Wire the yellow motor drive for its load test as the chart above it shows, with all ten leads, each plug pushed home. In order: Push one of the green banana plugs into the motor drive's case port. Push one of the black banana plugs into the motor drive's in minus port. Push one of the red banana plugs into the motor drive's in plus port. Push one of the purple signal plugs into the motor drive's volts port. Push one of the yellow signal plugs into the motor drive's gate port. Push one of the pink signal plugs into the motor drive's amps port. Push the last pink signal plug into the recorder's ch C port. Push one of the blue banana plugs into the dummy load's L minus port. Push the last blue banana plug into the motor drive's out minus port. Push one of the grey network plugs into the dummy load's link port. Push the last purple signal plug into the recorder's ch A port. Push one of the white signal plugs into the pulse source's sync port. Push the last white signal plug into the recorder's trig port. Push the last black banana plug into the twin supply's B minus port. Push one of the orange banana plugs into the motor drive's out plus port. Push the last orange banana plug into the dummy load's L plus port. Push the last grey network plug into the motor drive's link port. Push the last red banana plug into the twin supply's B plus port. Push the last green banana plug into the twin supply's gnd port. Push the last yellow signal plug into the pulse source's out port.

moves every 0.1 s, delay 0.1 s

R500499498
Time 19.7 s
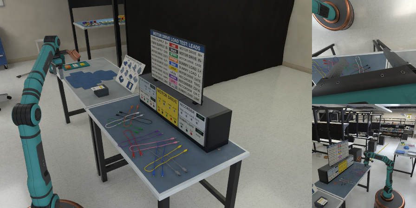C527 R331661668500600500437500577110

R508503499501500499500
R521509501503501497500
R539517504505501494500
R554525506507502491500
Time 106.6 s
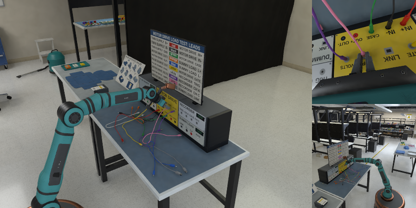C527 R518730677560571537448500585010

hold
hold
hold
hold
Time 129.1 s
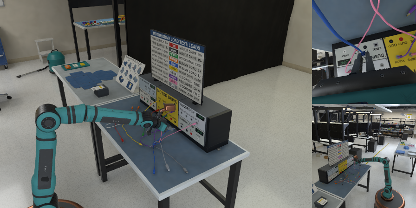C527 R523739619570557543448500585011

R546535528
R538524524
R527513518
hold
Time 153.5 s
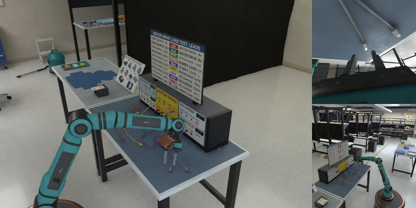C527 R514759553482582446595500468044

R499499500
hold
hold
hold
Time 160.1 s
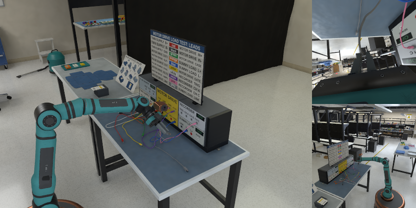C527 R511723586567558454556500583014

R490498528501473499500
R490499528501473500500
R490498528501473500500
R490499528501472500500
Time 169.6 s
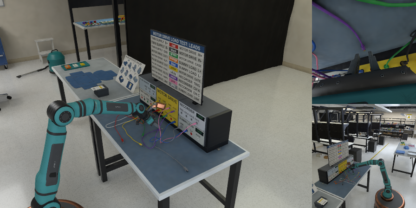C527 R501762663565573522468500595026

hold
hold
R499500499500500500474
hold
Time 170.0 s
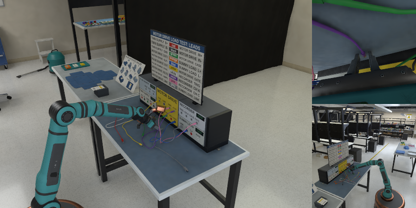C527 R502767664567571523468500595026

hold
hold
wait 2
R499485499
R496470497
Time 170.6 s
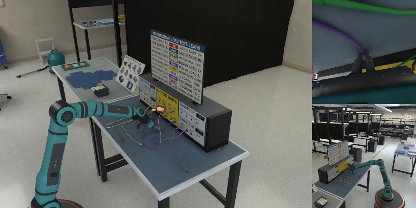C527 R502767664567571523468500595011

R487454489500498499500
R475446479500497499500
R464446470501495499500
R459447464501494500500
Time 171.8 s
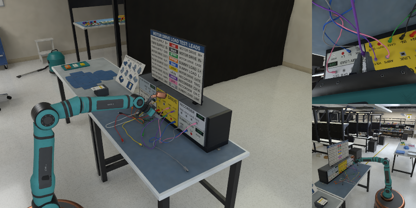C527 R504728639563571532455500589011

R565476464501494499500
R564478467501494499500
R560488480
R554500496
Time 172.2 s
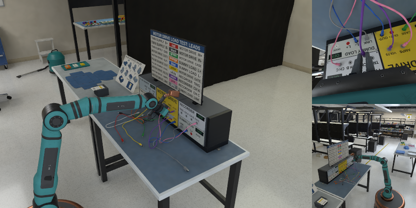C527 R524722629561570537449499586011

R545507509
R536508515
R526504513
R518501511
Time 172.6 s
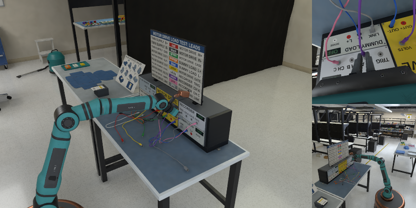C527 R538724631561570537448500585011

R514499509
R511499508
hold
R505499503
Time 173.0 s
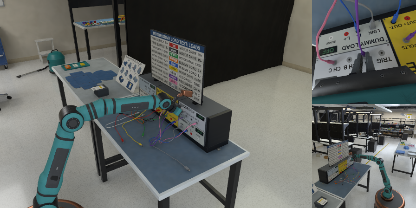C527 R543724634560570538448499585011

R503499502500500499500
hold
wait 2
R506499503
R508499504
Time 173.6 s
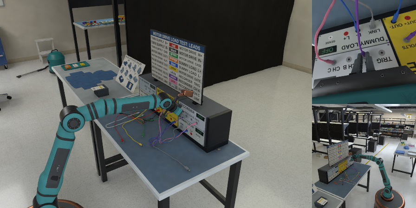C527 R543724634560571537447500585011

R508499504
hold
hold
hold
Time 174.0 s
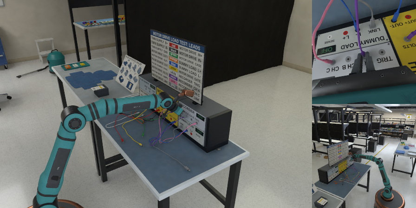C527 R544724635559571537447500585011

R503499501
R501499500501500498515
hold
R499499499
hold
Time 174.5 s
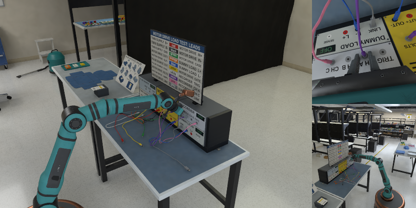C527 R545724635560571537447500585026

R495495498
R490488495
R481480492
R468471493
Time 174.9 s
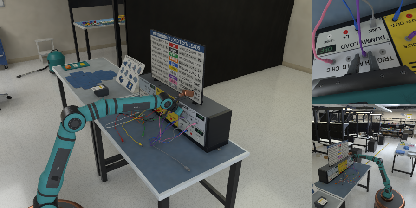C527 R544724634560570538447500585026

R456469499
R451479517499499501500
R450492536499498501500
R452500550499497502500
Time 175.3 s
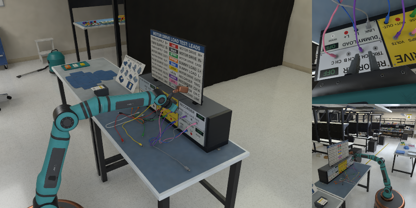C527 R535716633561570538447500585026

R453503557499497502500
R452500559499497502500
R452499559499497501500
R452500560499497501500
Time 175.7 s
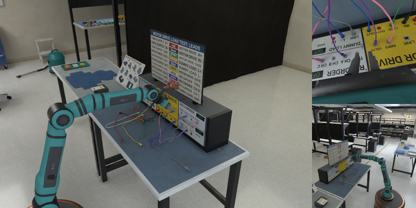C527 R519716649558572539445500583026

R453500560499497501500
R453499560499497502500
R453499560499497502500
R453499560499497502500
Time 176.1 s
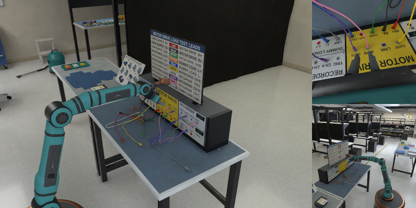C527 R505716667556573539442500582026

R453499560499497502500
R453499560499497502500
R453499560500497502500
R453505559500496501500
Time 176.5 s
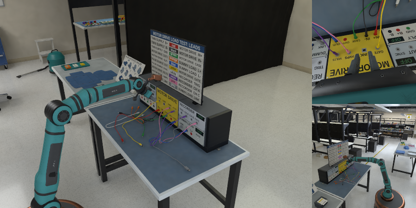C527 R491716685554574540440500580026

R455512557500497501500
R459526552499497501500
R463538547
R469550539499498501500
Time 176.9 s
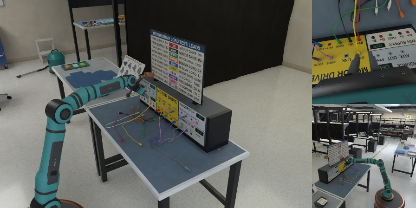C527 R477720703552575541438500578026

R474557532500498501500
R479561525500498501500
R484559519
R489550512
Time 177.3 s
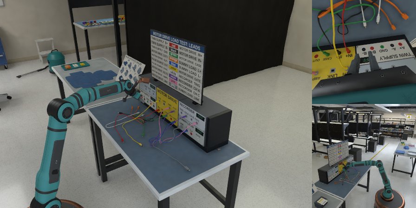C527 R468736714550576541436500577026

R493540506
R497525502
hold
hold
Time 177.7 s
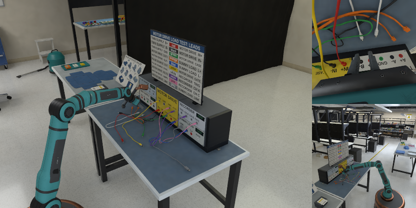C527 R465750718550576541436500577026

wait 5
R500498498
hold
hold
R502508500501500499500
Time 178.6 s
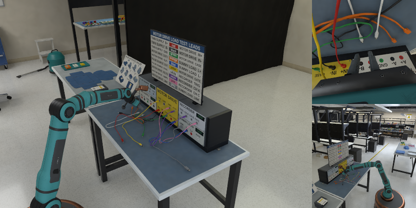C527 R465751718550576541436500577026

R504519501503501497500
R506532503504501495500
R507537503505501494500
R505535502
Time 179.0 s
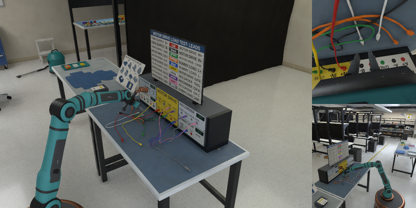C527 R466756718552574543436500577026

R503529501
R501519500
hold
R500503499
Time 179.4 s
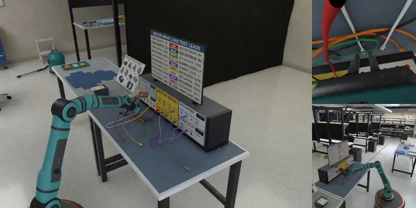C527 R468766719554571545437500577026

R500500499501500500474
hold
hold
hold
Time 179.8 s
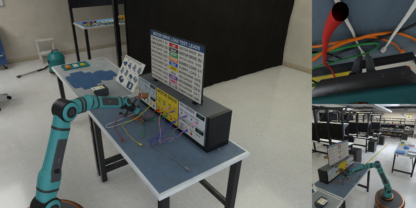C527 R468767719554571545437500577011

hold
hold
R500486499
R500471499
R500450498500501499500
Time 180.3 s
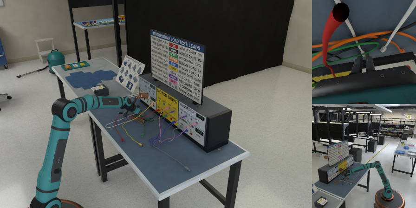C527 R468767719554571545437499577011

R500436498
R501427498
R501424498500501500500
R502422498500502500500
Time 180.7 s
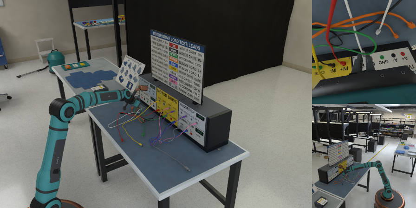C527 R468748719555571544437500578011

R505424498500503500500
R514433497501508499500
R523446497501511499500
R532470503501511499500
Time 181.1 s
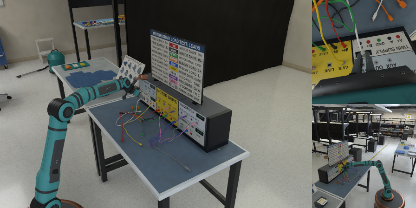C527 R470726719557570542441500581011

R537492510
R536504515
R531507515
R523503512
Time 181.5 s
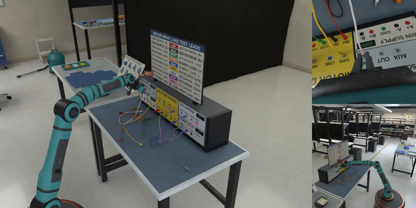C527 R481723722560570537447500585011

R517500509
R514499507
R512499506
hold
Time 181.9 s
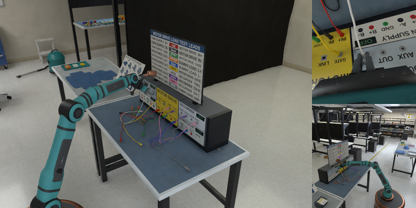C527 R486724725561570538447500585011

R505498502
hold
hold
hold
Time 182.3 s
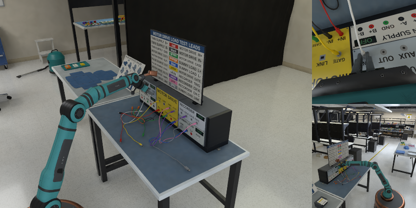C527 R487724726560571537448500585011

hold
R506499502
R508499503
R509499504
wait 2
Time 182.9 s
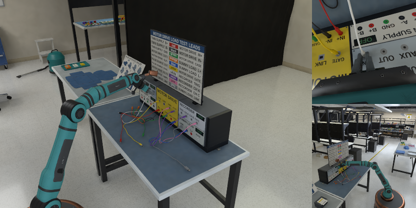C527 R488724727560571537448500585011

hold
R503499500
R501498499501500498515
hold
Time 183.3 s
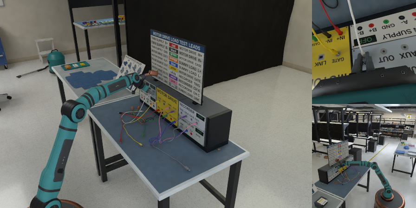C527 R488724727560571537448500585011

hold
R499497498501500499500
R498497498
R492489494
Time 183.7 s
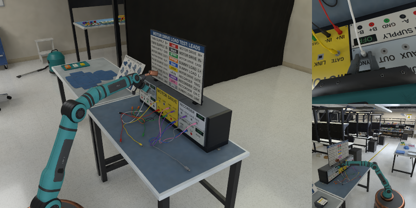C527 R489724727561570537448500585026

R483480489
R472473485500502500500
R464471485500505500500
R462480495500511500500
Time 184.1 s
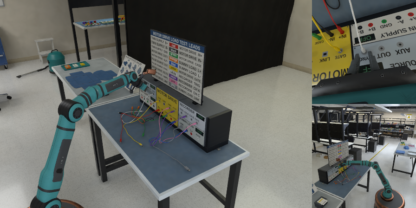C527 R484719724561570537448500586026

R464492506500518501500
R468499516500522501500
R470501520500525501500
R470502521500525500500
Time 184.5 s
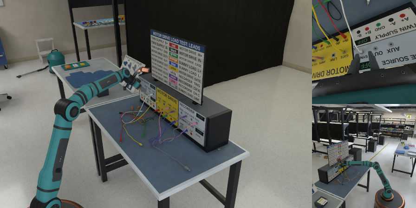C527 R473716726566570526464499593026

R470506521500525500500
R471520520499523500500
R474538517499521500500
R480554513499516500500
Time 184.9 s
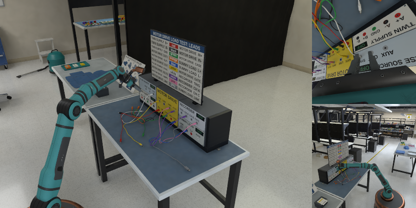C527 R464719732570571509488499599026

R486563509500512500500
R491565504
R494562502500505500500
R496551501
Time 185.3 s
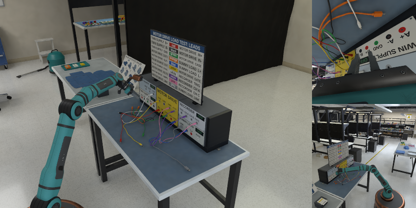C527 R460738736571571500501500600026

R497539500
R499524499
R499512499
hold
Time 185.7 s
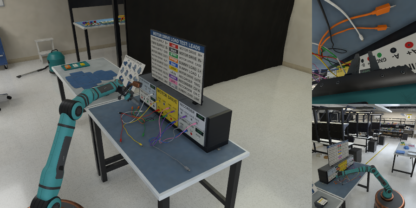C527 R459750736571570498503500600026

hold
hold
hold
R504508498500497500500
R509519498500494500500
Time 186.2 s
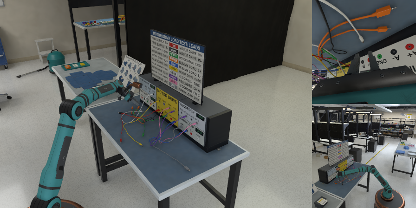C527 R459751736571571498503500600026

R513531497500492500500
R514538498500491500500
R510537498500493500500
R506531499
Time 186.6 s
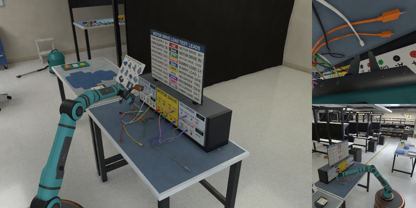C527 R461757736571570502497500600026

R503519499
hold
hold
R500499498500499500474
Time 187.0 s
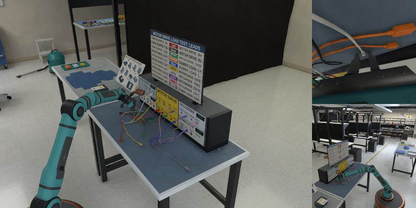C527 R463767736571570505492500600026

hold
hold
hold
hold
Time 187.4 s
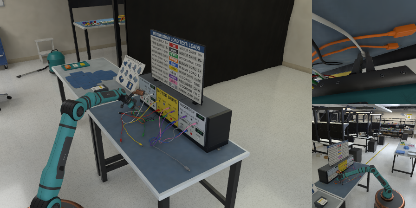C527 R463767736571570506492500600011

hold
R494487495
R488474491
R480456486501499500500
R474444481501497500500
R472436478500495500500
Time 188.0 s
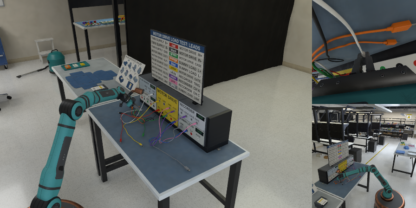C527 R461762734571570506491500600010

R471433476500494500500
R472432475500493500500
R475432474500492500500
R486434469500492500500
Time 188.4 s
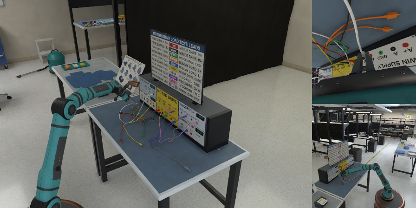C527 R452743727571570510486500599010

R500437464500492500500
R517445458500493500500
R530454453501494500500
R540468449501494500500
